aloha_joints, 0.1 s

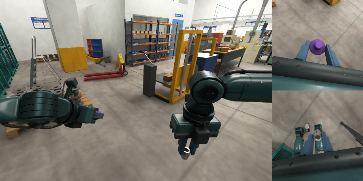R joints 116 45 -104 123 108 -85 71, 360 -151 212, 0 0 -100, 6 -100 0, 23. L joints 112 58 -105 132 -124 61 69, 481 158 251, 73 -22 -65, -29 -96 0, 42. Torso joints 388. Base. Head 0 26. Camera 122 1 527, 90 0 -44, 0 -100 0
[1.959, 1.017, -1.833, 2.309, -2.173, 1.061, 1.209, 0.38, 2.029, 0.791, -1.812, 2.139, 1.889, -1.477, 1.239, 0.21, 0.388, 0.000, 0.000, 0.000, 0.001, 0.453]

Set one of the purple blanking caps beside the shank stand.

[1.959, 1.016, -1.833, 2.309, -2.175, 1.061, 1.210, 0.30, 2.029, 0.791, -1.812, 2.138, 1.890, -1.478, 1.238, 0.00, 0.388, 0.065, -0.001, -0.117, 0.001, 0.453]
